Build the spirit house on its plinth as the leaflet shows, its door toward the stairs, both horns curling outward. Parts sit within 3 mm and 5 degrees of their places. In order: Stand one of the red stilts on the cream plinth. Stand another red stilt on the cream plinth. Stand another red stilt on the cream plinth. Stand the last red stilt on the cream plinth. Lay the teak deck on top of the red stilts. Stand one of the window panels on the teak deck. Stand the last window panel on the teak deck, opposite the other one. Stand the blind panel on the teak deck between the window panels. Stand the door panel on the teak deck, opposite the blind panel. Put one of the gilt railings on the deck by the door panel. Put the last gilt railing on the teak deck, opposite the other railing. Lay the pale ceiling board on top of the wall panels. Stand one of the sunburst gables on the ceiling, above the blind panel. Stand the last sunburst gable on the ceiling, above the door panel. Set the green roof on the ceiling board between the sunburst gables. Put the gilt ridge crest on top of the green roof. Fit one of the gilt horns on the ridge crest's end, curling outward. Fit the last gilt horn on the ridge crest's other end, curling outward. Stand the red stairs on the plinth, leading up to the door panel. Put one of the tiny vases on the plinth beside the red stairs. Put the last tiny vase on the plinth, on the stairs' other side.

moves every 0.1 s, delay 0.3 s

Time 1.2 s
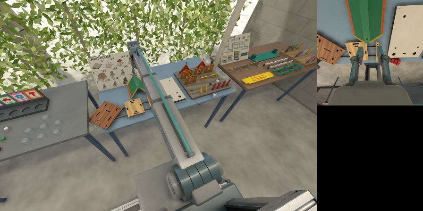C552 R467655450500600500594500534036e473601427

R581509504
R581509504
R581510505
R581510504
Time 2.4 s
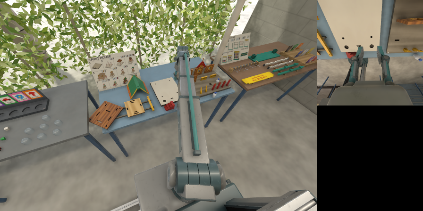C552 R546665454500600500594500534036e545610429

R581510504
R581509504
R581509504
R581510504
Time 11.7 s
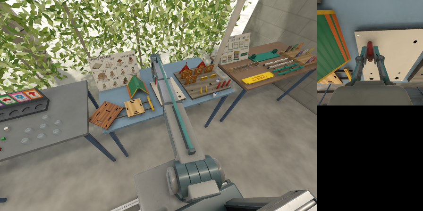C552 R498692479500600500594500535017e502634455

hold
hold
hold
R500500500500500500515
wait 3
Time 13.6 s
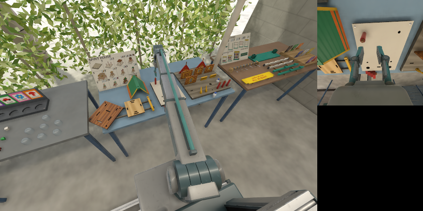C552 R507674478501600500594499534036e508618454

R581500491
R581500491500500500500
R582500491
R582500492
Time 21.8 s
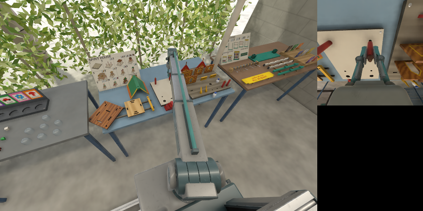C552 R533688492500600500594500535017e533630467

R500507500
R500507500
R500507500
R500506500
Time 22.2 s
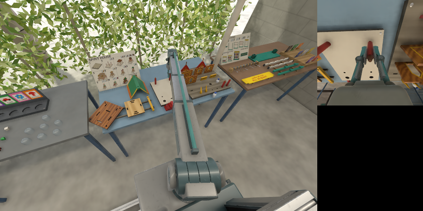C552 R533690492500600500594500535017e534632467

hold
hold
hold
R500501500500500500515
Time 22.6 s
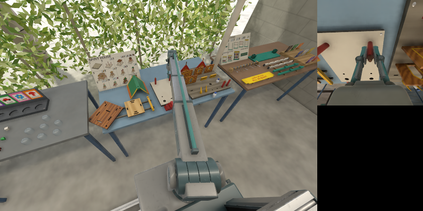C552 R533692492500600500594500535017e534634467

hold
hold
hold
hold
hold
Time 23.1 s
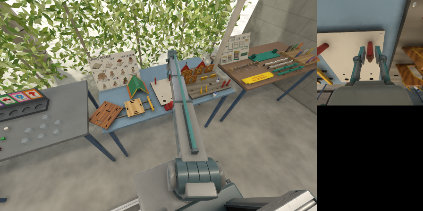C552 R533693492500600500594500535031e534634467

R500496500
R500488500
R500474500
R501458500
R509452498500500500504
R523455495
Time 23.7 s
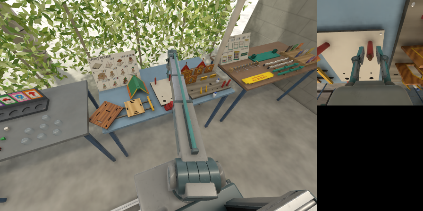C552 R533691492500600500594500535032e534633467

R542468492
R561483489
R574493486
R581499485
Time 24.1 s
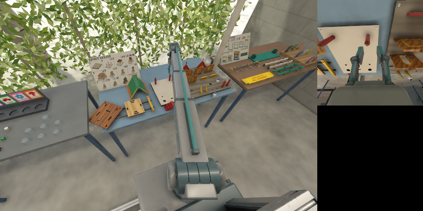C552 R537676491500600500594500535036e536620467

R583500484
R584501485
R584501484
R584500484
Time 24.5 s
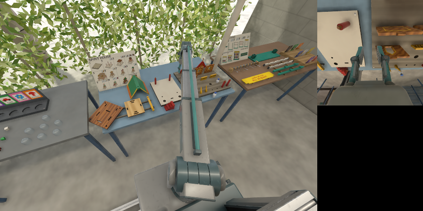C552 R558673487499600500594500535036e556616463

R583500484
R583500485
R583500485
R583500485
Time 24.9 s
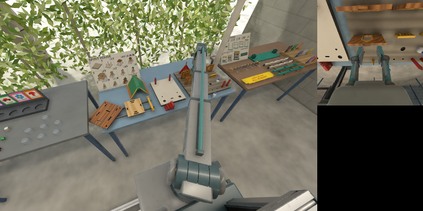C552 R590673481499600500594501535036e581617458

R583500484
R583500484
R583500484
R582500485
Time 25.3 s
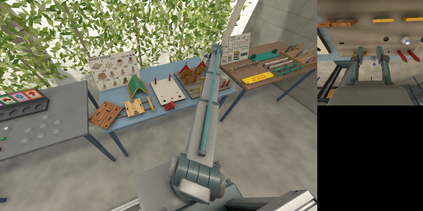C552 R618673476499600500594501535036e606616453

R573505486
R558514489
R539520493
R521521496
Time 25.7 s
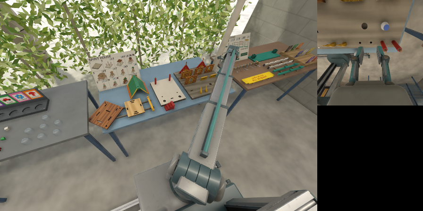C552 R646673471499600500594501535036e631616449

R508515499
R502509499
R500504500
hold
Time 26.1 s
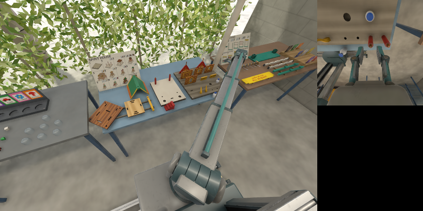C552 R659679468499600500594501535036e646621447

hold
hold
hold
hold
R500509500
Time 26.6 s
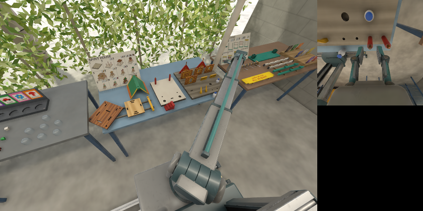C552 R659680468500600500594500535036e646623447

R499518500
R499526500
R500527501
R500524501
R500520500
R500512500
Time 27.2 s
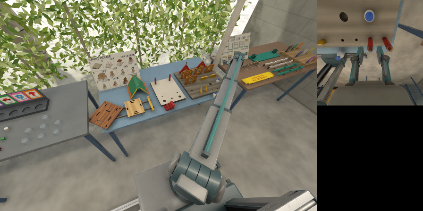C552 R659685468500600500594500535036e646627447

R500506500500501500464
R500502500
hold
hold
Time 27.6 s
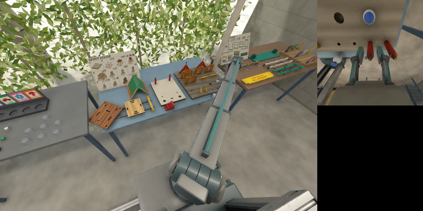C552 R659692468500600500594500535036e646634447

hold
hold
hold
hold
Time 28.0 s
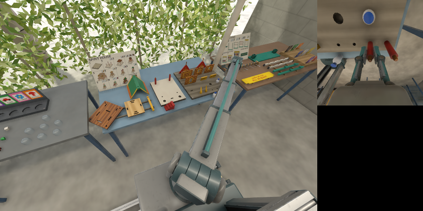C552 R659693469500600500594500534017e646634447

R500499500
R500495500
R500489500
R500478500
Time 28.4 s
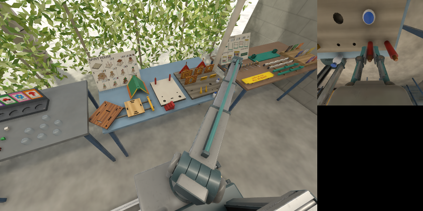C552 R659693469500600500594500534017e646634447

R499468500
R496453499
R489445497
R471451494
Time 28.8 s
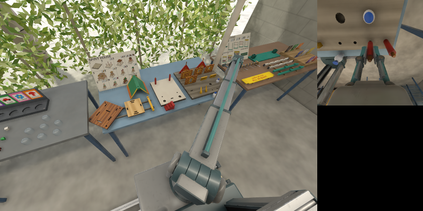C552 R659690468500600500594500534017e646632447

R452465489
R433482486
R423493483
R418498482
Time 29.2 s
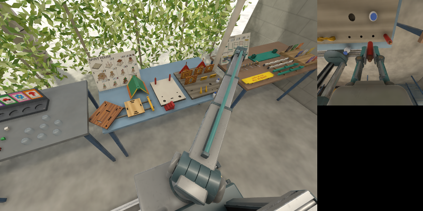C552 R654672467500600500594500534017e643617446

R417500481
R416500482
R416500482
R416500482
